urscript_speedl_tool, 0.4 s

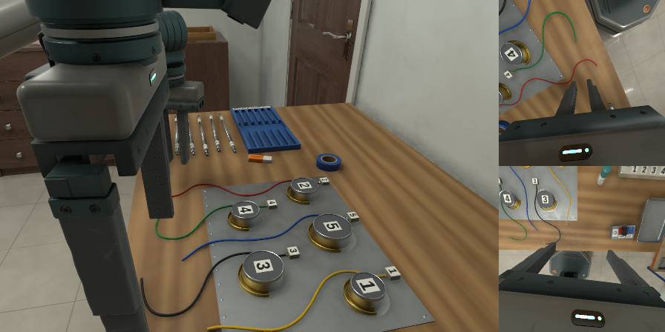R -85 208 206, 0 100 0, 7 0 -100, 128. L -158 352 649, -1 100 -1, -99 -1 17, 26. Camera 1228, 0 50 87, 100 -1 0

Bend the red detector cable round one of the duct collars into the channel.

speedl(in_tool([0.000, 0.000, 0.000, 0.00, 0.00, 0.00]), a=5) # right
rq_move(0) # right
speedl(in_tool([0.028, -0.041, 0.091, -0.01, -0.01, 0.78]), a=5) # left
rq_move(203) # left
